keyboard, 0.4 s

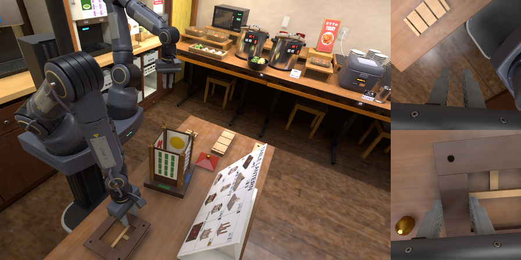R -156 748 410, 12 99 -7, -44 0 -90, 35. L -82 461 926, 0 100 0, -93 0 -35, 18. Base. Camera 772, 7 61 79, 99 -11 0

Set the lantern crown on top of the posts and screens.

R> a4 r43 w4 e3 x9
